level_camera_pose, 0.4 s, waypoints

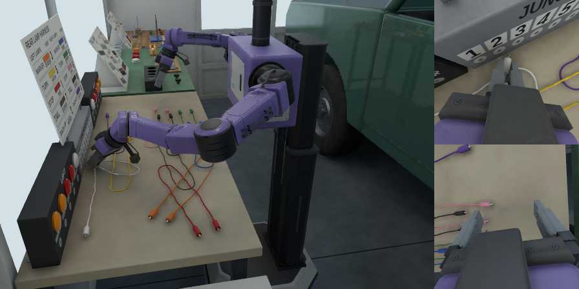R -270 506 1601, -42 91 -8, -18 0 98, 94. L -404 601 1031, -66 73 18, 40 14 91, 12. Base. Camera 626, 0 46 89, 100 0 0
R432627650458591492482500598094 L399650508434573518540514591012 B500500500

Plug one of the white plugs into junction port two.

R432626650 L399647508434573517539514591000
